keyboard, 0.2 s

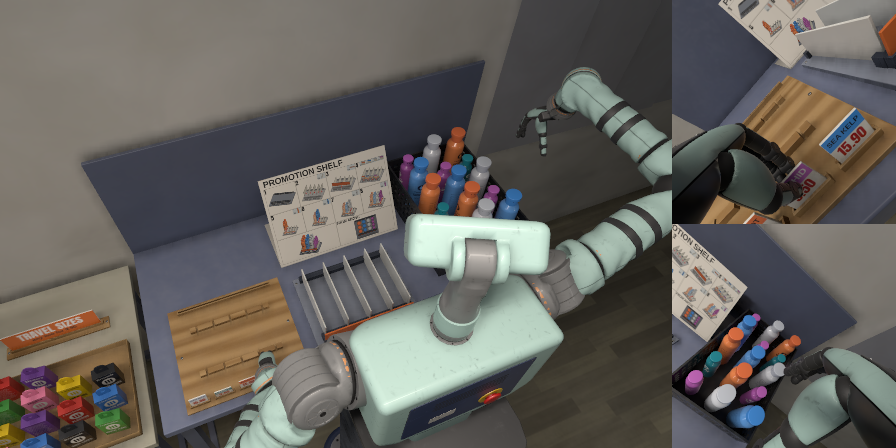R 477 845 912, 2 97 -25, -28 24 93, 81, tips 13 -10 103, 18 89 104, 3 90 105. L -189 1309 516, -3 100 6, 36 7 -93, 0, tips 13 -33 104, 19 -45 105, 5 -45 105. Base. Camera 1348, -1 79 62, 100 1 0

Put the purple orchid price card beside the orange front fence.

-
